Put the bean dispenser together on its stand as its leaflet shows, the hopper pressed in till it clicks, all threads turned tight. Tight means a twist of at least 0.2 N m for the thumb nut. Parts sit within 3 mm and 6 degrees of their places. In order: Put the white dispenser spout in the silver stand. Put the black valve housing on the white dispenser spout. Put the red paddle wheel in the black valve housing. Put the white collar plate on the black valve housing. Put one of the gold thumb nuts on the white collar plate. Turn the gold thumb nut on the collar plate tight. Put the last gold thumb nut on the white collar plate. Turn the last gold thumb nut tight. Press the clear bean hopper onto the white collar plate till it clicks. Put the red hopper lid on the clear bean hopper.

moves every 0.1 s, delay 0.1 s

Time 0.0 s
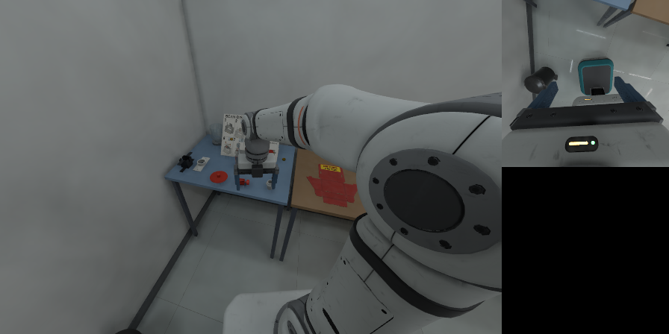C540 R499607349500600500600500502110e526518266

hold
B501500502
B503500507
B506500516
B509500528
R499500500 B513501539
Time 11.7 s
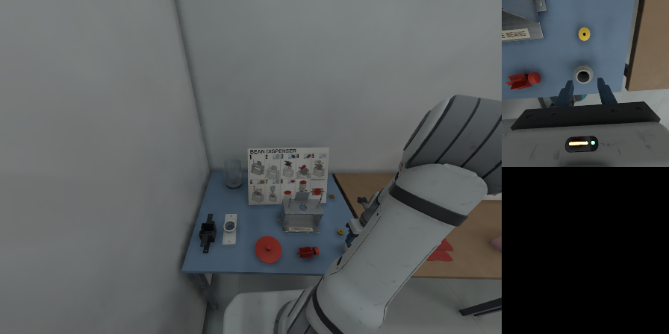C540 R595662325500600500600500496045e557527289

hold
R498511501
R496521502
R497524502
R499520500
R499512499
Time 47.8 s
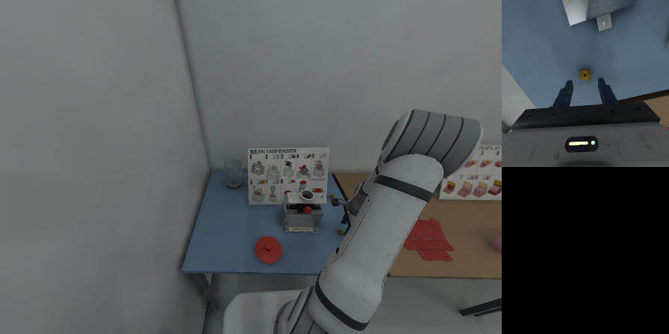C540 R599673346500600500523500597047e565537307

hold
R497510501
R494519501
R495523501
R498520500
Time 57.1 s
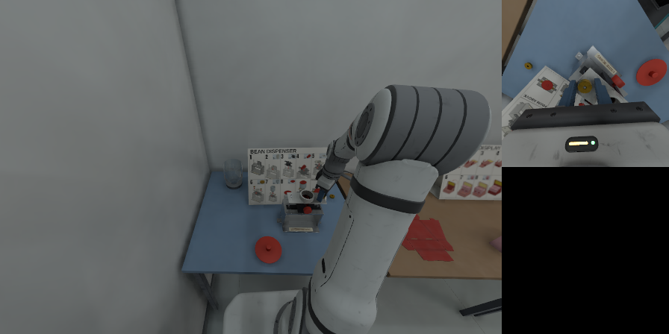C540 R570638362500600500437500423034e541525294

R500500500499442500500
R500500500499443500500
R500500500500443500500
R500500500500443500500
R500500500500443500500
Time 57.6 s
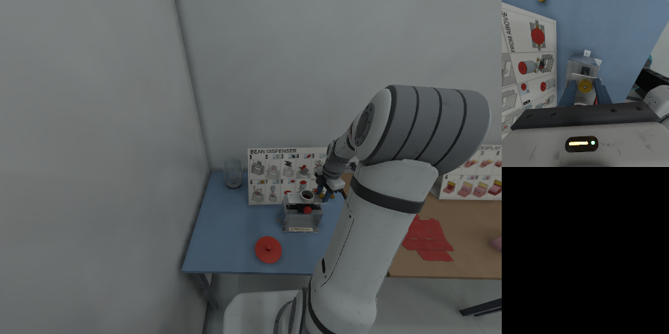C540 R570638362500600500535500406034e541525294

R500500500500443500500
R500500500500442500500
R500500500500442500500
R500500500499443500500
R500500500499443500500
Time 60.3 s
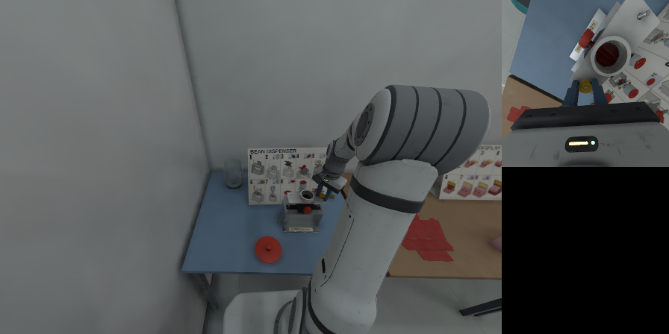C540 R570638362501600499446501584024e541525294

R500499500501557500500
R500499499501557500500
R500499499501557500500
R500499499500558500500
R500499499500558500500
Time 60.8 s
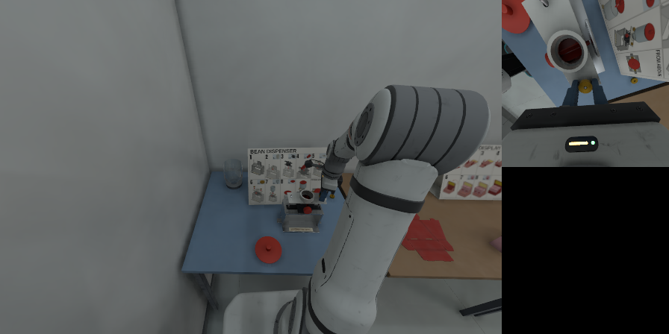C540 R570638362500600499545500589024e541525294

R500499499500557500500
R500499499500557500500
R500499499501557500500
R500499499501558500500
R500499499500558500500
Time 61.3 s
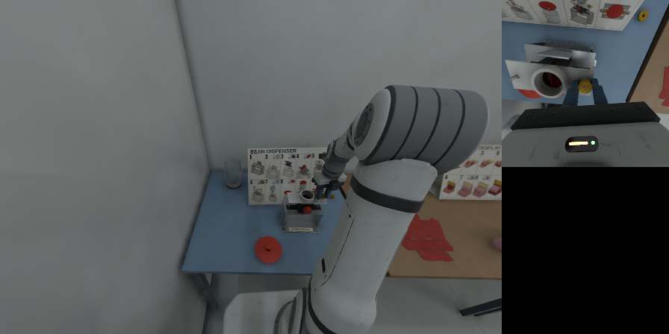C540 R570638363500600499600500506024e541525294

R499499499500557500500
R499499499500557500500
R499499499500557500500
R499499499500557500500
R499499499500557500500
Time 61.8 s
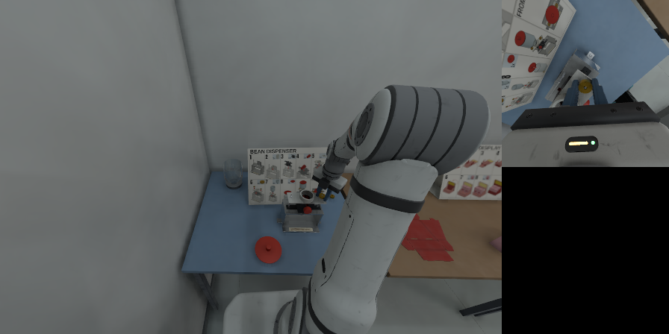C540 R570638363500600500556499417024e541525294

R499499499500557500500
R499499499500558500500
R499499499500558500500
R499499499500557500500
R499499500501557500500
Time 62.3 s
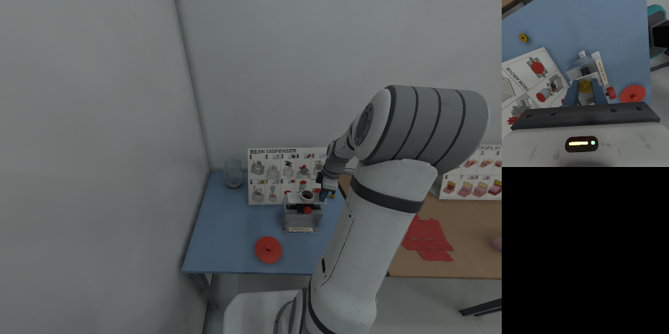C540 R570638362500600499456500410024e541525294

R499499500501557500500
R499499500500556500500
R499499500500551500500
R499499500501543500510
R499499500500528500500
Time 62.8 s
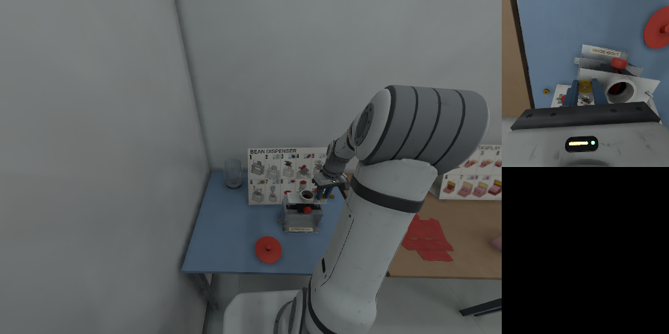C540 R570638362500600499401500488024e541525294

R499499500500514500500
R500500500500505500500
hold
hold
hold
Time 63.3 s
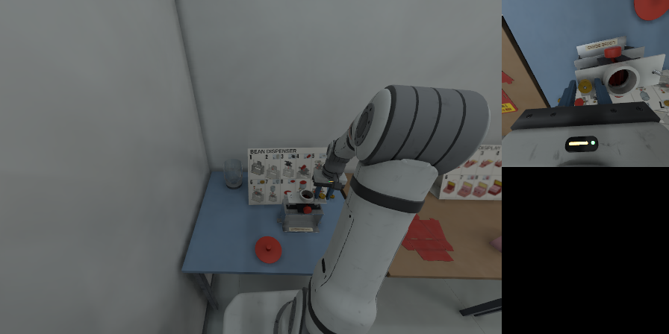C540 R570638362500600499401500515034e541525294

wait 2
R500500500500477500500
R500500500500453500500
R500500500500441500500
R500499500500441500500
R500499500500441500500
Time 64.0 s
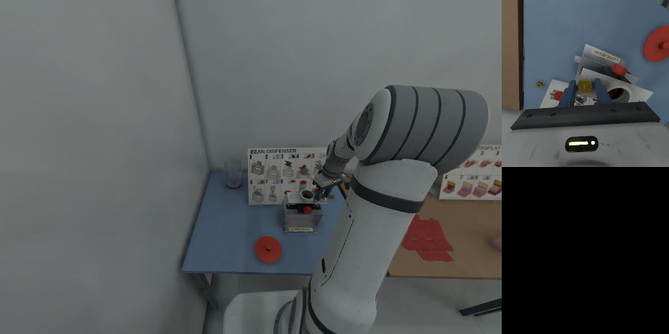C540 R570638362500600499412500452034e541525294

R500500500500441500500
R500500500500441500500
R500500500500441500500
R500500500500440500500
R500500500500440500500
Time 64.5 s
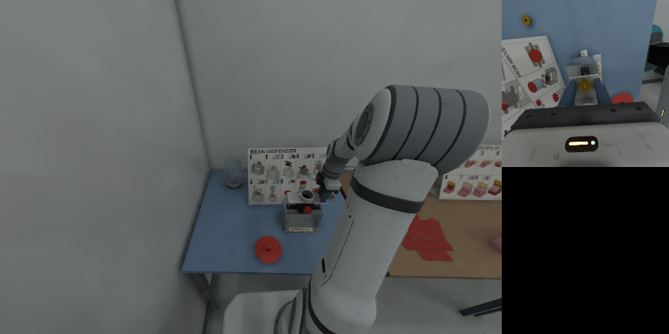C540 R570638363500600500500500400034e541525294

R500500500500441500500
R500500499500441500500
R500499499499441500500
R500499500499441499500
R500500501500441500500
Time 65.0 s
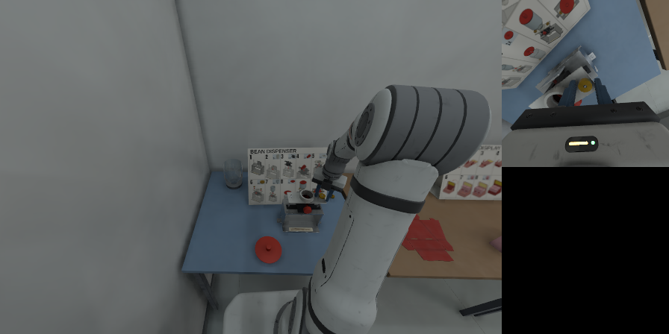C540 R570638362500600499588500452034e541525294

R500500500500441500500
R500500500500441500500
R500500500500441500500
R500500500500441500500
R500500500500441500500
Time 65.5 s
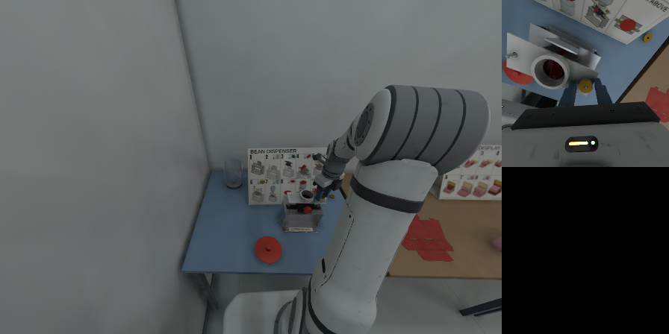C540 R570638363500600500584500555034e541525294

R500500500500440500500
R500500500500440500500
R500499499500441500500
R500499499500443499500
R500500500500448499500
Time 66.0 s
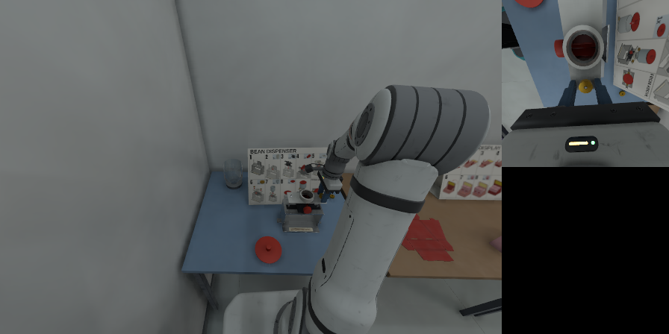C540 R570638362500600499492501600034e541525294

R500500500500457500465
R500500500500472500500
R500500500500486500500
R500500500500495500500
hold
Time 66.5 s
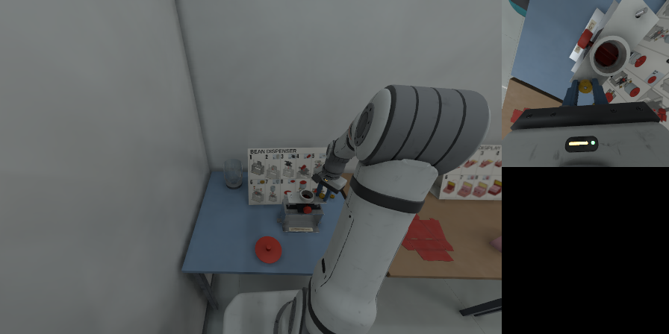C540 R570638363501600500441501580024e541525294

hold
R500500500500500500500
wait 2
R500500500500524500500
R500500500500548500500
R500500500500558500500
R500500500500559500500
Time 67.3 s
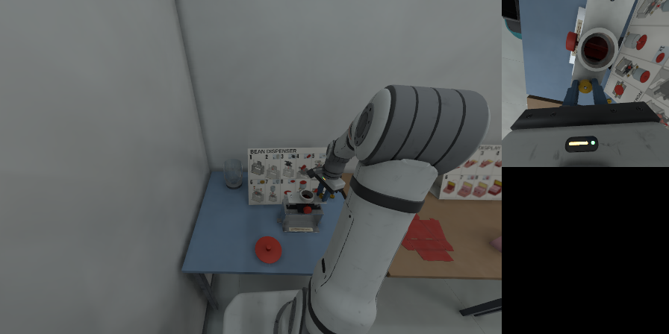C540 R570638363501600499480501598024e541525294

R500500499500559500500
R501500499501559500500
R500500499501559500500
R500500499500559500500
R500500499500559500500
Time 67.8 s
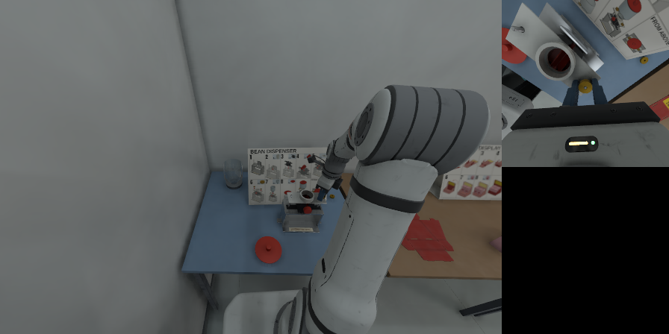C540 R570638363500600500576500565024e541525294

R500500498500560500500
R500500498500560500500
R500500498500559500500
R499500498500559500500
R499500498500559500500
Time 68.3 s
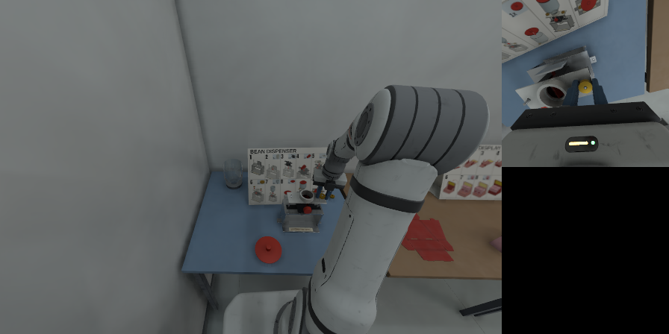C540 R570638363500600499593499464024e541525294

R499500498500559500500
R499500498500559500500
R499500499500560500500
R498500499500560500500
R498500499500559500500
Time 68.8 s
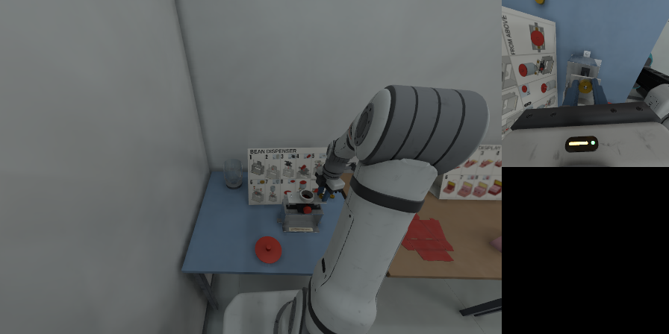C540 R570638363501600499512499401024e541525294

R498500499501559500500
R498500499501559500500
R499500500501559500500
R499500500500559500500
R499500500501559500500
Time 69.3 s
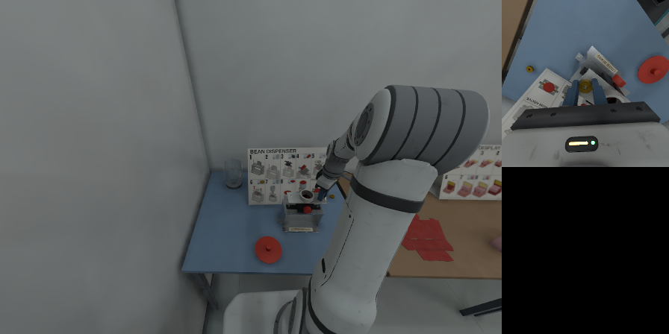C540 R570638362501600499419500442024e541525294

R499500500501552500500
R499500500501543500510
R499500500500528500500
R499500500500515500500
R500500501
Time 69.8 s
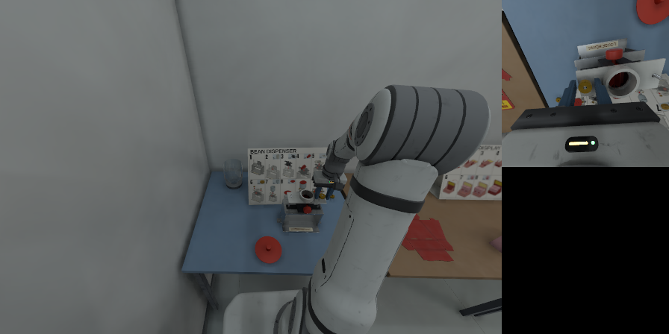C540 R570638362500600499401500513034e541525294

hold
R500500500500500500500
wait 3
R500500500500475500500
R500500500500450500500
R500500500500439500500
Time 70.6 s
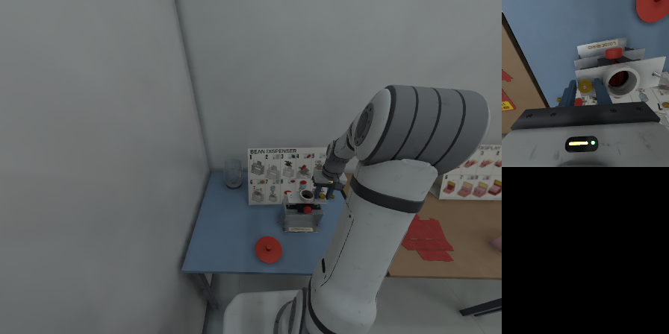C540 R570638363500600499400500503034e541525294

R500500500500439500500
R500500500500438500500
R501500500500438500500
R501500500500438500500
R500500500500439500500
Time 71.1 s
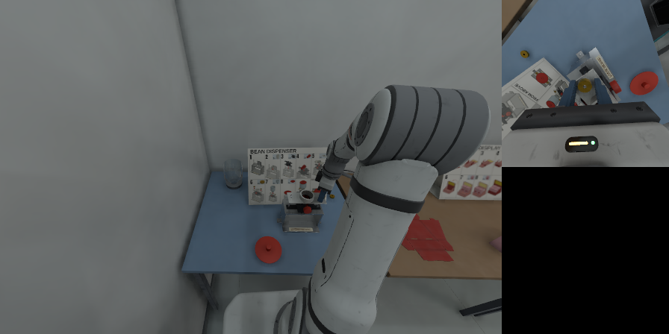C540 R570638363500600500453500412034e541525294

R500500500500439500500
R500500500500438499500
R500500500500438499500
R500500500499438500500
R500500500499438500500
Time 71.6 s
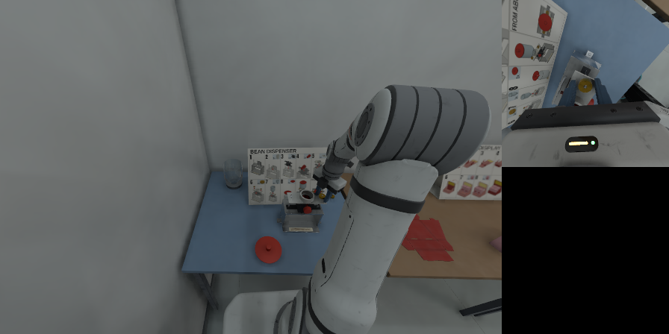C540 R570638363501600500559500419034e541525294

R500500500500439500500
R500500499500439500500
R500500499500438500500
R500500500500438500500
R500500500500438500500
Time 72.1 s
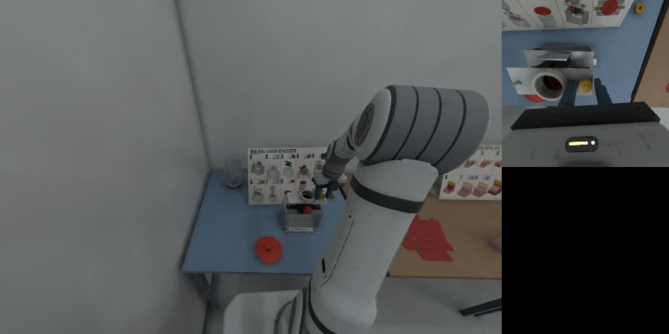C540 R570638362500600500598500518034e541525294

R500500500500439499500
R500500500500439499500
R500500500500438500500
R500500500500439500500
R500500500500447500500
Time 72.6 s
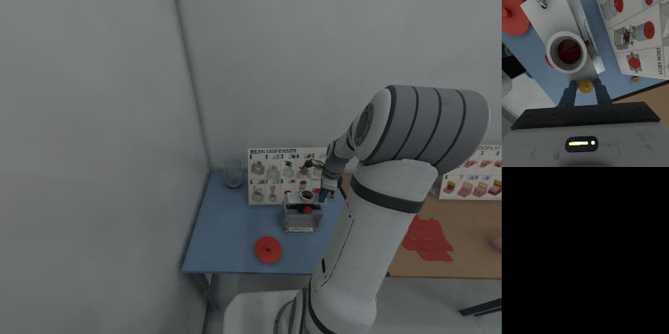C540 R570638363500600500527500596034e541525294

R500500500500457499466
R501500500500472500500
R500500500500485500500
hold
hold
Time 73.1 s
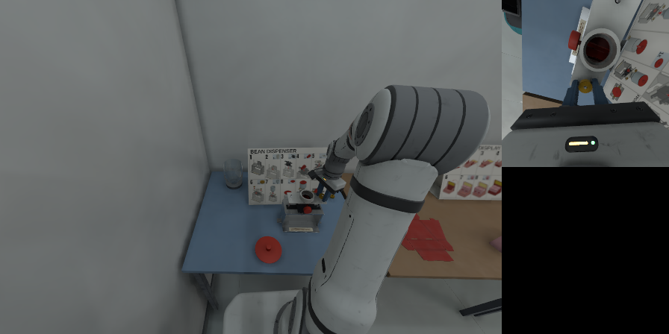C540 R570638363500600500462500592024e541525294

hold
hold
hold
R500500500500525500500
R500500500500550500500
R500500499500560500500
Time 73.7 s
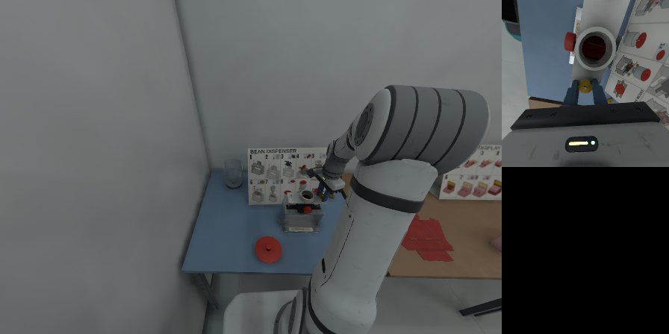C540 R570638363500600500484500599024e541525294

R500500499500561500500
R500500499500562500500
R500500499500562500500
R500500499500562500500
R500500499500562500500
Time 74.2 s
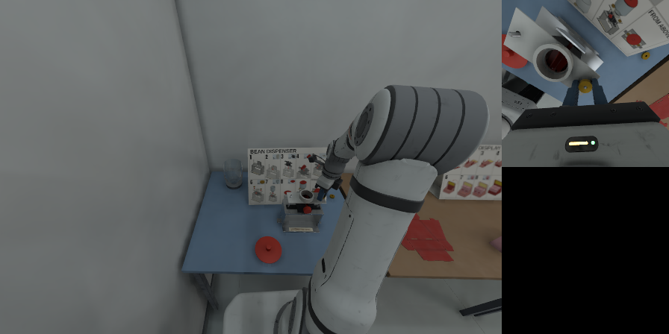C540 R570638363500600499581500559024e541525294

R500500499500562500500
R500500499500562500500
R499500499500562500500
R499500499500562500500
R500500499500562500500
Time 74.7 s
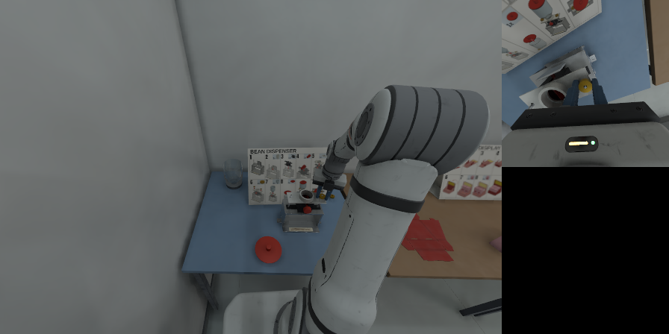C540 R570638362500600499588500452023e541525294

R500500500500562500500
R500500500500562500500
R500500500500562500500
R500500500500562500500
R501500499500561500500
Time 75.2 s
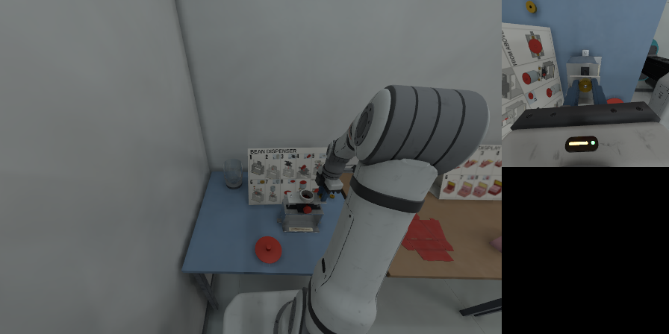C540 R570638363500600499495499400023e541525294

R501500499500561500500
R500500499500562500500
R500500499500562500500
R500500499500561500500
R500500498500554500500
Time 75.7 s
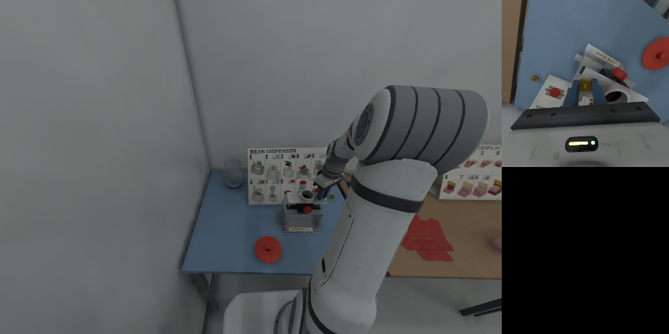C540 R570638363500600500408500460023e541525294

R500500498500544500511
R500500498500528500500
R499500498500514500500
R499500499500506500500
hold
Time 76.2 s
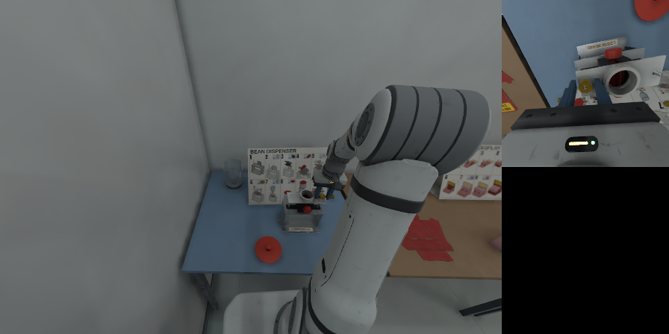C540 R570638362500600500401500515034e541525294

hold
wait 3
R500500500500475500500
R500500500500450500500
R500500500500439500500
R501500500500439500500
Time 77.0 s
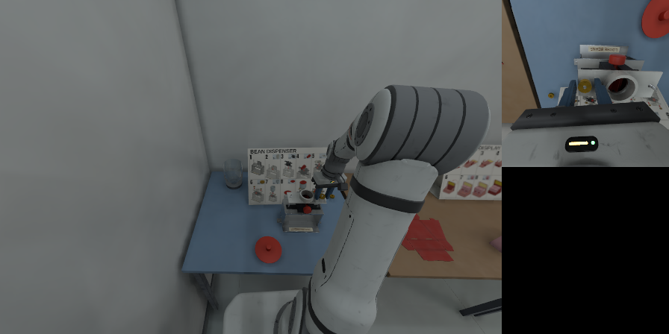C540 R570638362500600499402500482034e541525294

R500500500500438500500
R500500500500438500500
R500500500500438500500
R500500500500439500500
R500500500500439500500
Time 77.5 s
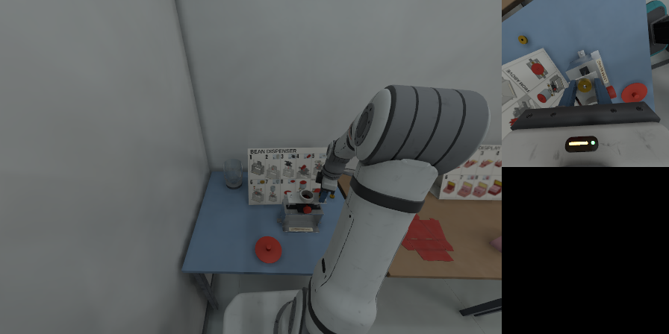C540 R570638362500600500473500404034e541525294

R500500500500438500500
R500500500500438500500
R500500500500439500500
R500500500500439499500
R501500500500438499500
